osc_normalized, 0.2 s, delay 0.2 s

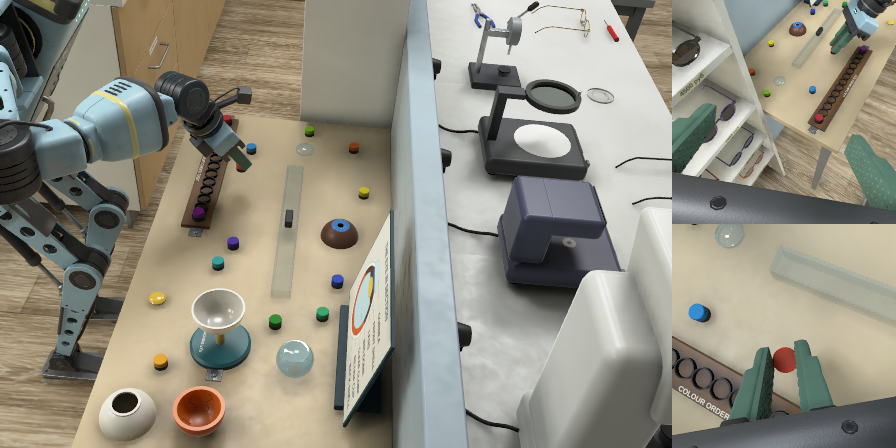R 506 -277 940, 43 31 -85, 58 -81 0, 19. L 411 140 1202, 46 -67 -58, -89 -38 -27, 110. Base. Camera 636 -1373 1781, 4 74 -67, 100 1 7

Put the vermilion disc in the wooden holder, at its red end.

[-0.067, 0.231, 0.005, 0.007, 0.006, 0.220, 0.79, 0.000, 0.000, 0.000, 0.000, 0.000, 0.000, -1.00, 0.000, 0.000, 0.000]
